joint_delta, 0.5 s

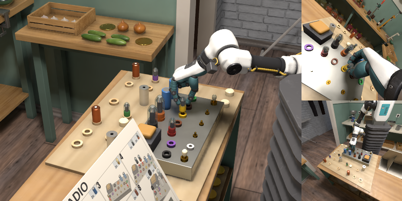R joints -18 26 127 6 -73 32, 356 -330 121, 2 0 -100, 96 -27 2, 11, tips 14 34 124, 25 61 126, 6 59 125, -10 43 56, -22 41 51. Torso joints 458. Base. Camera 483 873 882, -2 -85 -53, -100 2 0

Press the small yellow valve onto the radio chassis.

R490484478486534491489t504527489i496482493m500489495r500500500l501500500 B500500500
